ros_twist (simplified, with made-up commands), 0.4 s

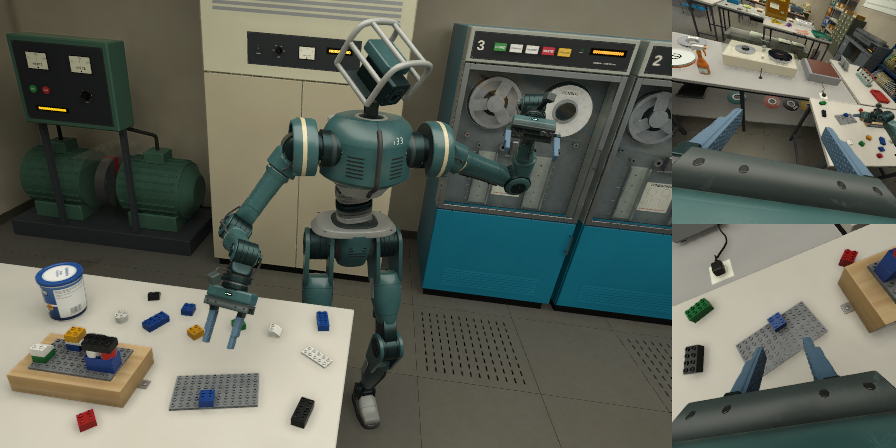R 512 -450 109, 56 -30 -77, -46 -89 0, 52. L 330 356 513, 80 -42 -43, -45 -89 3, 110. Base. Camera 1333 -388 818, -87 20 -44, 19 98 7

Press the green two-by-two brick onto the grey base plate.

right_twist: {linear: {x: -0.160, y: 0.058, z: 0.010}, angular: {x: 0.00, y: 0.01, z: -0.67}}
right_gripper: {position: 0.052}
left_twist: {linear: {x: 0.000, y: 0.000, z: 0.000}, angular: {x: 0.00, y: 0.00, z: 0.00}}
left_gripper: {position: 0.110}
cmd_vel: {linear: {x: 0.000, y: 0.000}, angular: {z: 0.000}}
